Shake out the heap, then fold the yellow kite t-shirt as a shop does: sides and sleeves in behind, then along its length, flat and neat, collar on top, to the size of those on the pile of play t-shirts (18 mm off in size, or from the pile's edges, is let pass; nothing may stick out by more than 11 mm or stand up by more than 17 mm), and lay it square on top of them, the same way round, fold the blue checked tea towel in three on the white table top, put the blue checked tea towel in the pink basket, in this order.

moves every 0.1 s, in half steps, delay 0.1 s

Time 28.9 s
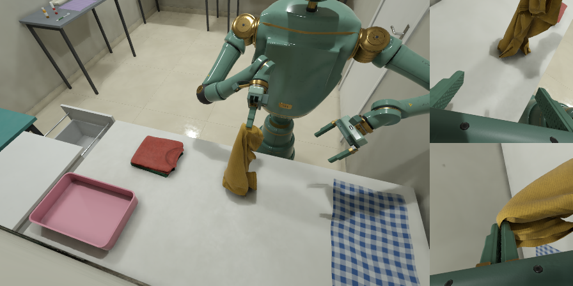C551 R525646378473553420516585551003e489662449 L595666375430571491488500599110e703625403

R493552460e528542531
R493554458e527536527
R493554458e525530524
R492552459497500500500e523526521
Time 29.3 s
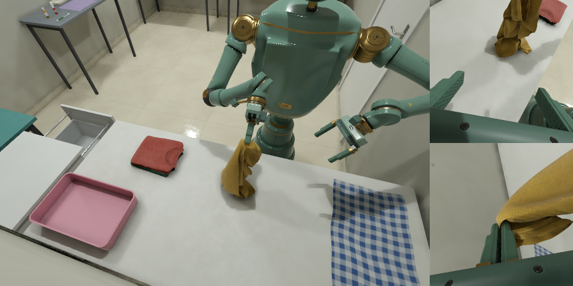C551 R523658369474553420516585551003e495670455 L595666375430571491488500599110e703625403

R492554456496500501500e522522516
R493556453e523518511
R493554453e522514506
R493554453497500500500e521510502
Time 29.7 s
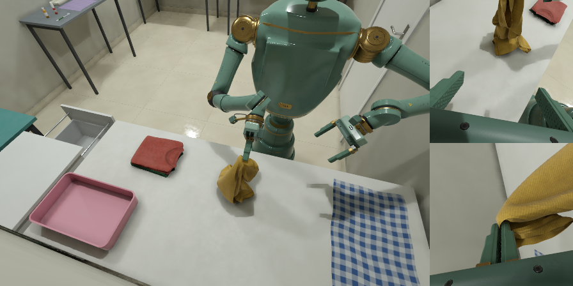C551 R522670359473552419516585550003e500674457 L595666375430571491488500599110e703625403

R493556453496500501500e522508499
R493554453e521506495
R493554453e522504489
R492552456497500500500e522500486
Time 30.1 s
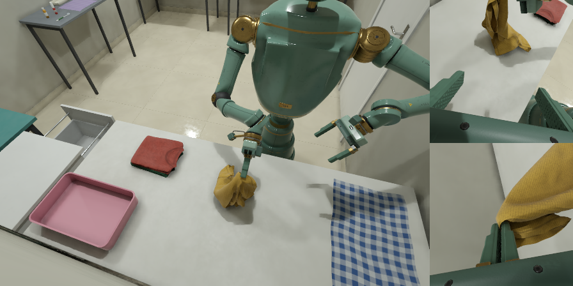C551 R520683349473551418516586548003e505675456 L595666375430571491488500599110e703625403

R491550457e521498485
R492548459498500501500e520496480
R492550459
R492550459
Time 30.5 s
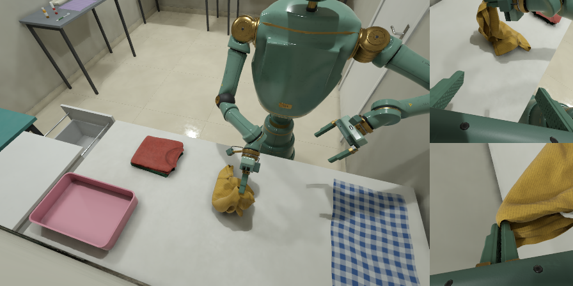C551 R518695340473550418515587548003e510675452 L595666375430571491488500599110e703625403

R493546460
R493544460
R491546462
R491544462
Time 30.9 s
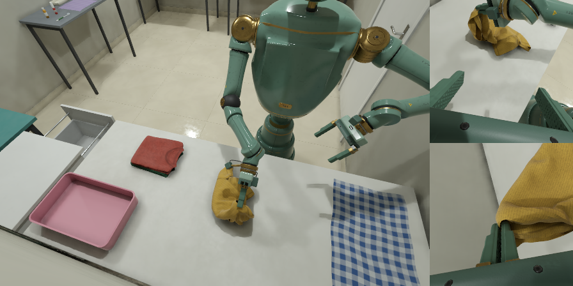C551 R516706331473550418515587548003e516672446 L595666375430571491488500599110e703625403

R490544463
R489540466
R495524479
hold
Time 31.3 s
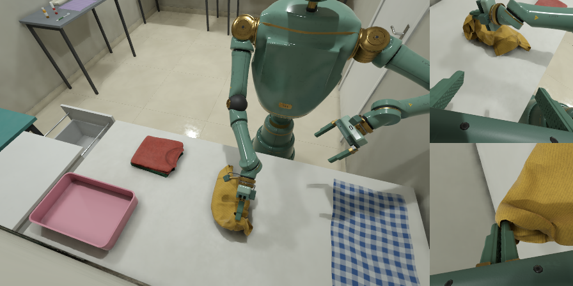C551 R515716324473550418515587548003e523666438 L595666375430571491488500599110e703625403

hold
hold
hold
hold
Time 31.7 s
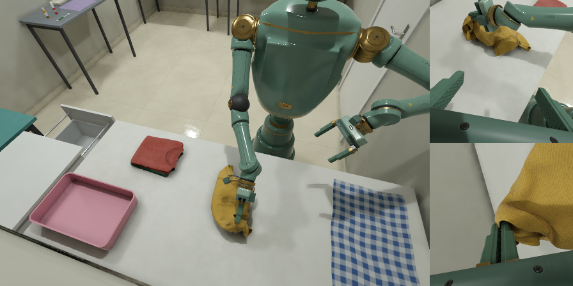C551 R515716324473550418515587548003e523666437 L595666375430571491488500599110e703625403

R499496498
hold
hold
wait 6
R500500500500500500514
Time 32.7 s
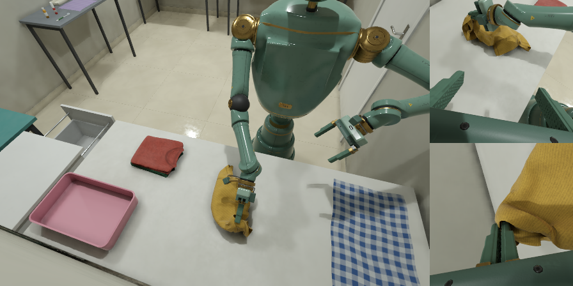C551 R515716323473550418515587548003e523666437 L595666375430571491488500599110e703625403

hold
R500498500500500500516
hold
R500498503500500500517
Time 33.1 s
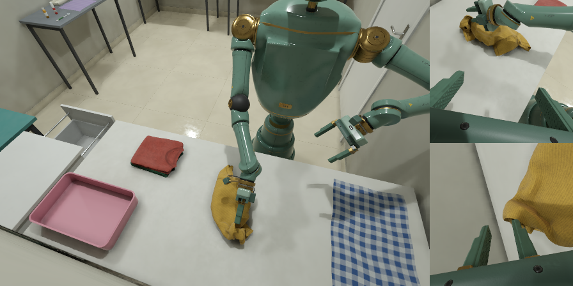C551 R515715323473550418515587548033e523665437 L595666375430571491488500599110e703625403

hold
hold
R497492502504502499500
R494486509512502496505
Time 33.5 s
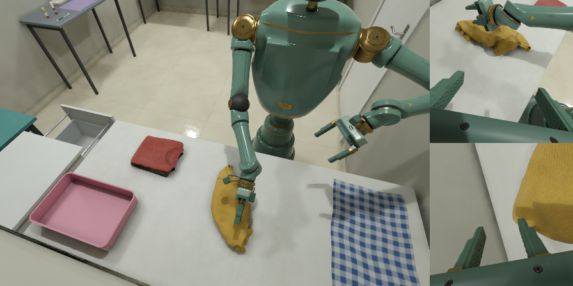C551 R514714324473552419516585550055e522666437 L595666375430571491488500599110e703625403

R493476520515500494500e462504513
R491466529518498494500e453506517 L498498501500500500495
R486456535518498494500e461510521 L500500503501504494500
R484454539516500495505e475516523 L501504502499508486496
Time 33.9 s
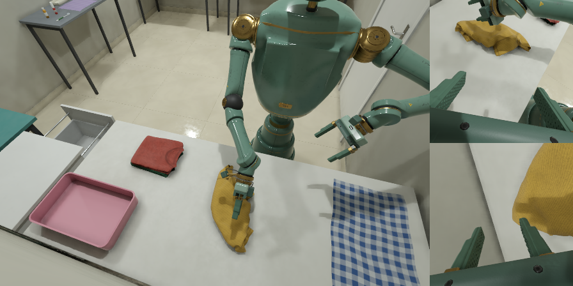C551 R512708329475562425519579559055e514667441 L595666375431572492489500599105e702625402

R481458541516500495500e482514523 L503506500497510482500
R479466543518500494500e486512518 L501508502499510481495
R478476544520500493500e488508514 L501510502499510481500
R477484547521500495500e490506513 L498512501497510480496
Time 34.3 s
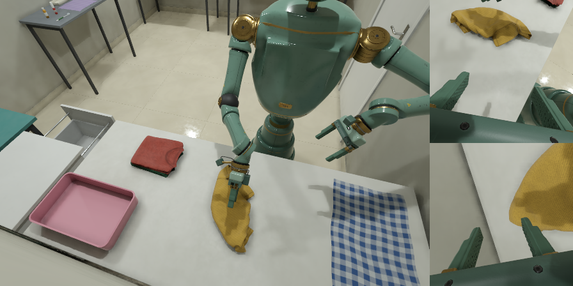C551 R508701338478572434522569569060e511670446 L596668375441581496497503600096e698626398

R477486549522500493500e494506512 L498514501497510480500
R476488552522502493500e497508512 L497516500499510481495
R476488558522502493500e497508512 L497518500499510481500
R474490562522500493500e497508512 L497520502499510481496
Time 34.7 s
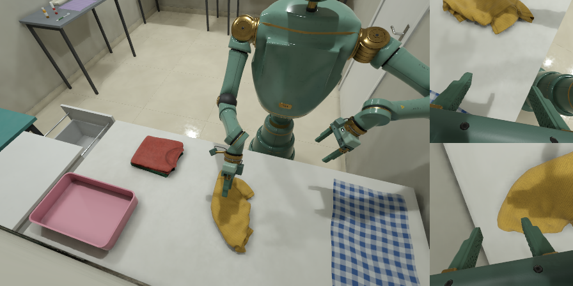C551 R504698350482583446526556579060e509672449 L595672375453588499505504600087e691626393

R469490565522500493500e495506514 L496522501499508481500
R468490568524502492500e491506514 L496522501497508480495
R468492571524502492500e486504515 L494524499497510480500
R468492574522500493500e480504517 L493524500499510481496
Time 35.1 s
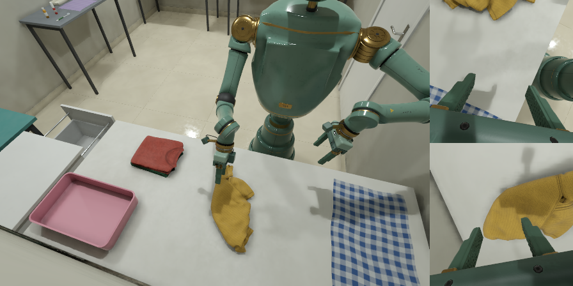C551 R497695364488591461528541587060e507674452 L594677375467594500513504599078e684627388

R467492579524500495500e474504522 L493526500499510481500
R463494585525500494500e459500528 L493528500497510482495
R462496586524502492500e437492536 L492528499497510482500
R461498589524502492500 L492530499497510480496
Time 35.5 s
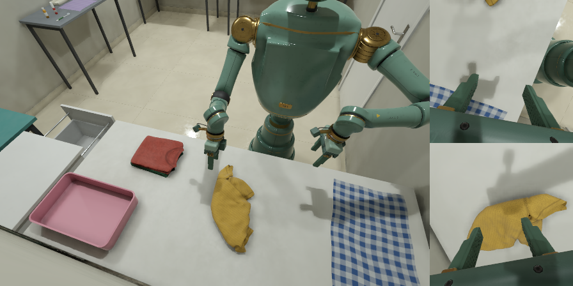C551 R489694384493597478530523593060e499674459 L592684375481598501522503598065e676628384

R459498593524500492500 L492530499497510480500
R459496595524500492500 L492530499499510481495
R458498601525500494500 L492532499499510481500
R457500599524500492500 L490532500497510482500
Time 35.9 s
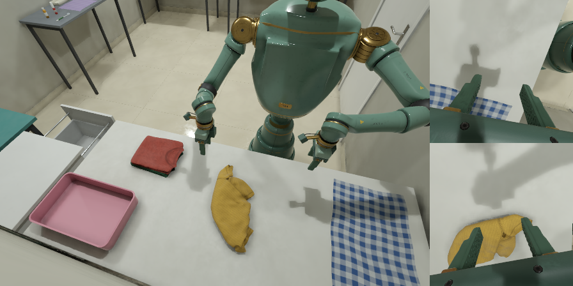C551 R482693402497600492530508595060e483669472 L590690374495600501529501596060e666629380

R468500568516502495500 L492520499496506488500
R487500527509502498500 L497506500499502496500
R499500506
hold
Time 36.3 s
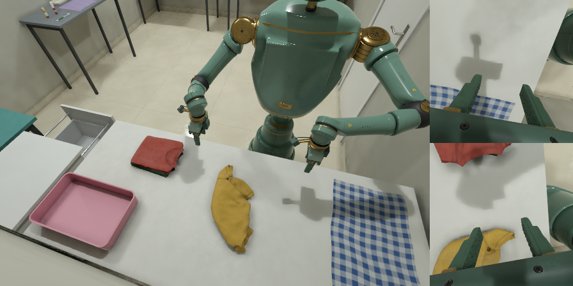C551 R478693411500600500531500595060e478666477 L589693374500600500531500595060e661630379

R498498501500500500500
hold
hold
L501500502
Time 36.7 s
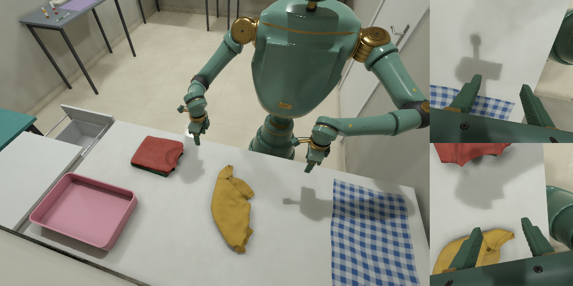C551 R478693411500600500531500595060e478666477 L589693374500600500531500595060e661630379

R501500502
hold
hold
hold
R508506497500516500504 L484508499500506500500
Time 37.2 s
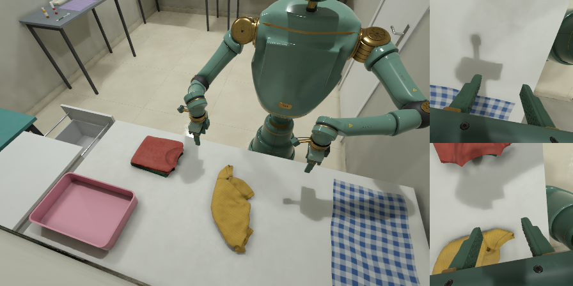C551 R478693411500600500531500595060e478666477 L589693374500600500531500595060e662630379

R518514494500530500500 L469516498500512500500
R524520492500536500500 L458524497500516500500e456526501
R526522491500536500500 L452526496500516500500
R530526490500536500500 L446530498498516501500
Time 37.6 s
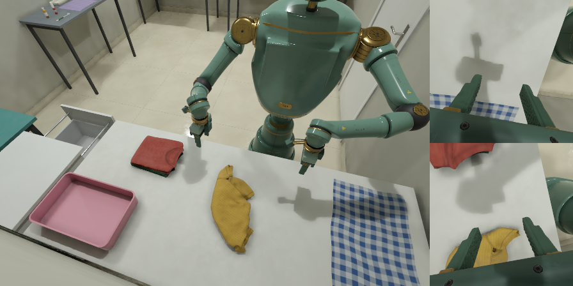C551 R481696409500600500551500586064e483671476 L582697374500600501540499592060e653634379

R533528491500536500500 L443530497498516501503
R534528489500536500500e538524491 L439534498500514500500
R534530489500536500500 L435534496498514501495
R536532488500534500500 L434536494498516501500
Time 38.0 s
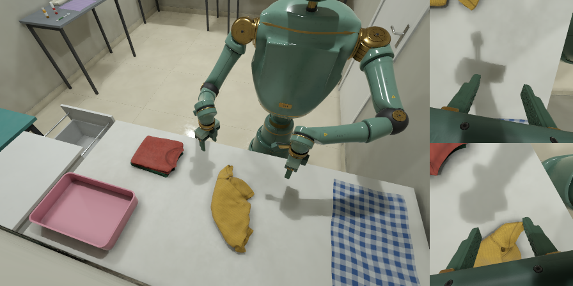C551 R489703407500600500572500569064e492676474 L569704373500600501550499587063e639640381

R538532487499534498505 L434536494498516501500
R538532487500536500500 L432536496498516501500
R539532489500536500500 L434536494498516501500
R538530487500536500500 L436534495498514501500
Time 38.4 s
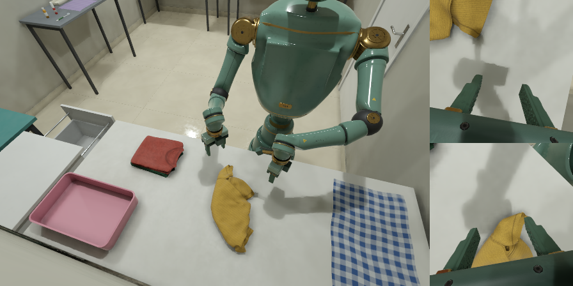C551 R497710404500600501588500547069e507682471 L555713372501600501560499580058e622644386

R536530488500536500500e569514489 L440532497498514501503
R534530489500536500500e568512492 L444528494497516502500
R533528488498536501500e570508490 L446526495497516502495
R530526490498536501500 L455524496498516501500
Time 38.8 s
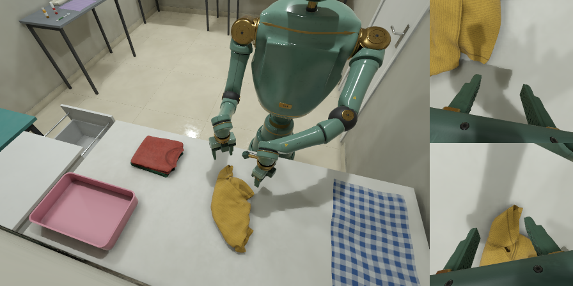C551 R504717402500600500598500522069e522684468 L542720371500600500569499573061e606645395

R528524491500536500500 L463518497498514501500
R524520492500536500500 L479510498498508501500
R520516493500532500500e531498495
R512508496500520500500e510500500
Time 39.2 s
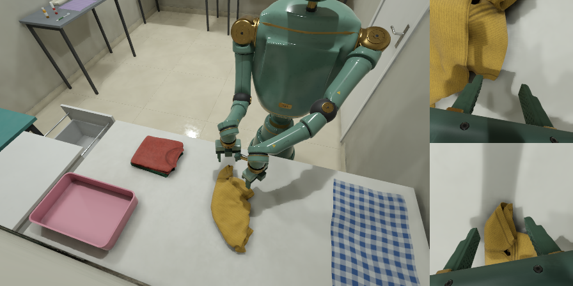C551 R510722400500600500600500495069e532684467 L536723371500600501574499567056e597644402

R504502499e501500502
hold
hold
hold
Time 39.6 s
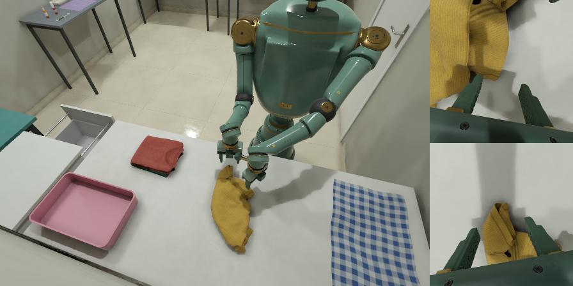C551 R511723399500600500599500489069e533684467 L536723370500600500574500567056e597644401

hold
hold
R501500502 L502500499
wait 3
R500504500 L501504502e503510500
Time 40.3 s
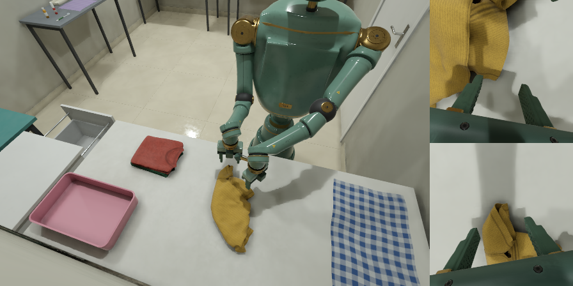C551 R511723399500600500599500489069e533684467 L536723370500600500574500567056e597644401

R500518500e499520498 L500518503e505536504
R501534502e499536498 L500536503e505560506
R501546502e502544499 L498548501e502568509
R500548500e504544499 L500550500500502500500e499564508
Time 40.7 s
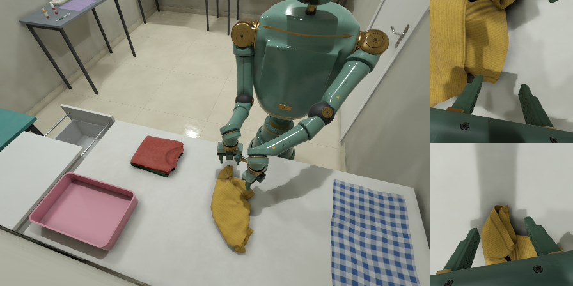C551 R511729399500600500599500490069e533690467 L536729370500600500574500567056e598655403

R500544500e502544499 L501544502e502564506
R500530500e492542499 L500528500e510566503
Re490530500 Le508548504
L500502500
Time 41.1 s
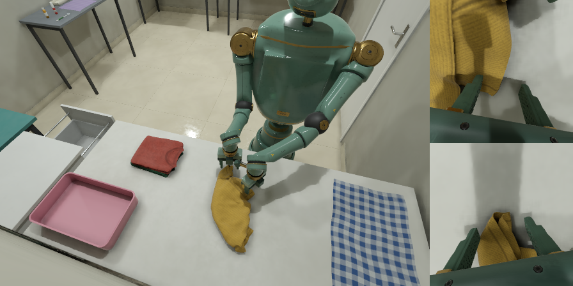C551 R511737399500600500599500489069e532699467 L536737370500600501575500566056e599668404

hold
hold
hold
hold
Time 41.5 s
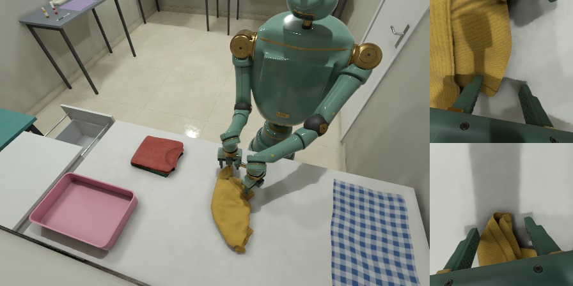C551 R511737399500600500599500489069e532699467 L536737370500600500575500566056e599668404

R501506502 L500504503
R500510503e495502506 L498510504
R501512504e495502506 L496514505
R500514503500502500503e502502506 L495516504499498498500
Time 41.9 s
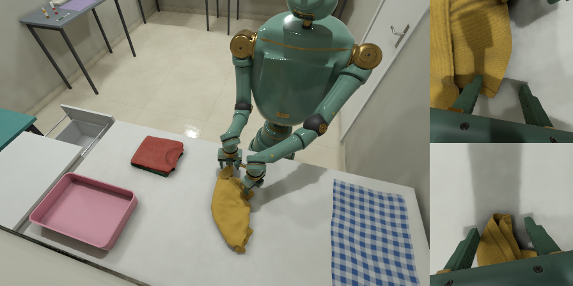C551 R511738400500600500599500490069e532699468 L536738371500600500575500566056e597667405

R500514503e501502504 L495514504
R500512503501500502496e496502505 L498516507500500500500
R498508501e496502505 L501516504
R499502498500500500500
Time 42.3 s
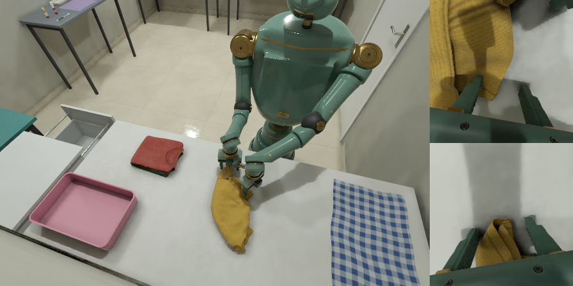C551 R512741400499600501599501489068e532699468 L534739371498600498574502567056e596666405

R499500498
hold
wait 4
R498502497
hold
